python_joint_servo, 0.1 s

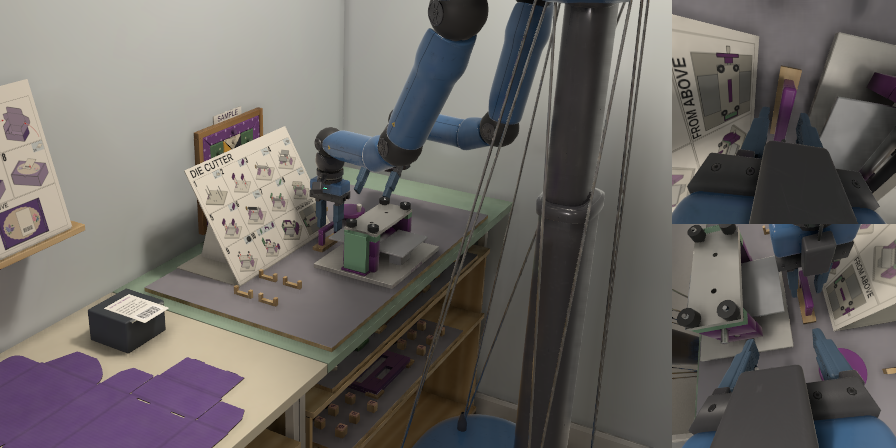R joints 13 4 84 44 -98 -101, 449 -144 129, 0 71 -71, 100 0 0, 76. L joints -29 23 59 0 -82 -61, 504 -16 68, 0 0 -100, -100 0 0, 39. Torso joints 831. Base. Camera -625 1845 1001, 47 -79 -39, -86 -52 1
right.servo_j([0.230, 0.074, 1.458, 0.770, -1.707, -1.762])
right.gripper.move(0.076)
left.servo_j([-0.499, 0.397, 1.027, 0.003, -1.426, -1.072])
left.gripper.move(0.039)
torso.move(0.831)
base.move(0.000, 0.000, 0.000)

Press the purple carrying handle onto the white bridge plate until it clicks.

right.servo_j([0.230, 0.074, 1.458, 0.770, -1.707, -1.763])
left.servo_j([-0.498, 0.407, 0.982, 0.003, -1.389, -1.072])
left.gripper.move(0.002)
